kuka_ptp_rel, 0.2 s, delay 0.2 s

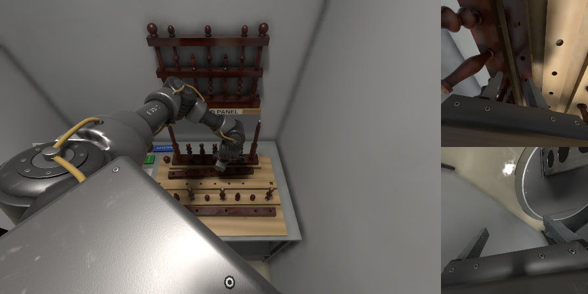R joints -33 27 -38 77 1 -35 45, 9 -298 622, 1 2 -100, 1 100 2, 110. L joints 72 33 -116 86 -66 -31 76, 502 371 877, 15 34 -93, -93 -28 -25, 48. Torso joints 917. Base. Head 39 50. Camera 110 49 1609, 50 41 -77, 63 -78 0

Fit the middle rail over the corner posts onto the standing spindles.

L: PTP_REL {A1 -1.91, A2 3.91, A3 2.31, A4 -0.37, A5 3.92, A6 3.85, A7 0.66}
